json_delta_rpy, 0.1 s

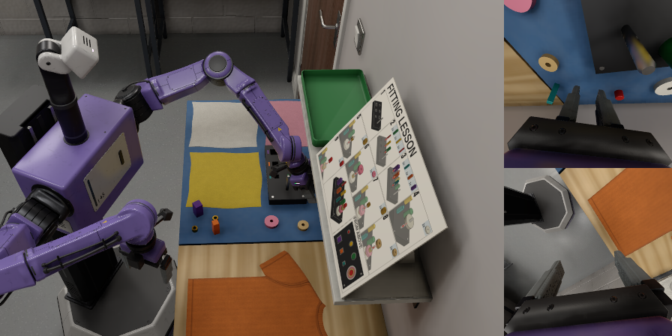R 390 -230 251, -1 0 -100, 100 0 -1, 94. L 669 300 67, 46 3 -89, -5 100 0, 32. Base. Camera 851 -734 1367, -24 61 -75, 93 38 2

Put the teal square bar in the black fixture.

{"left": {"position": {"x": 6.2, "y": -12.1, "z": -1.0}, "rotation": {"roll": -0.1, "pitch": 0.1, "yaw": -3.1}}}
